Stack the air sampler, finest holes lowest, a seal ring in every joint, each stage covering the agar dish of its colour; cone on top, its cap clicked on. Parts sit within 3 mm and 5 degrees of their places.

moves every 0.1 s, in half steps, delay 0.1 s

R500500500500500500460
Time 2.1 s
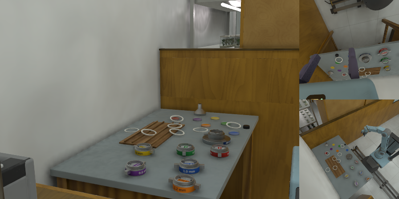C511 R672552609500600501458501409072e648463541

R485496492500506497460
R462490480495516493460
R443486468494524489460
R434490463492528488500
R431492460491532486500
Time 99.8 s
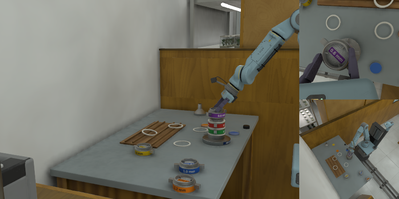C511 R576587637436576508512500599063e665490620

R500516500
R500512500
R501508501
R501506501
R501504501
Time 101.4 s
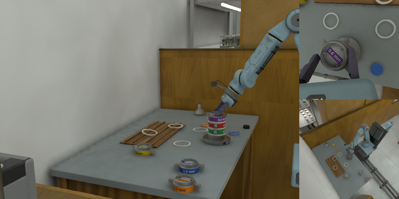C511 R576591637436576509513500599072e659490616

R500500500
R500498500
hold
hold
hold
R500500500500500500492
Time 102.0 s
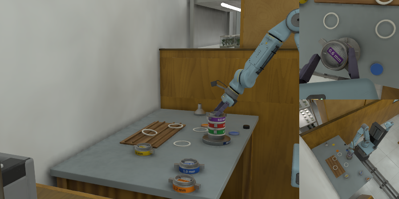C511 R576591637436576509513499599072e659490616

hold
hold
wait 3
R500500500500500500508
hold
hold
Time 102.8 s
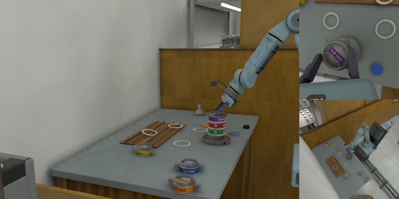C511 R576591637436576509513499599064e659490616

hold
hold
hold
R500486500
R500474503e527496508
R497476503501500499500e527500524
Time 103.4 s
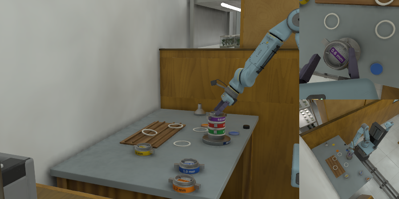C511 R576589637436576509513499599072e661490617

R487486496500500497500e524510548
R483490492e520516558
R482488490e513516549
R478490486500498497500e501514541
R455494476500498492500e476524545
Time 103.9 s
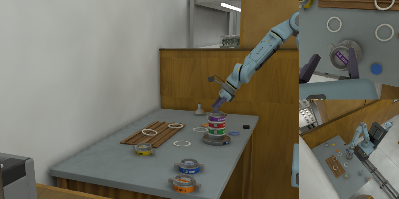C511 R572585636437577509513499599072e666493628

R431500463498498487500
R418512453498498485500
R418524453498498485500
R423540457499498483500
R427552459498496482500
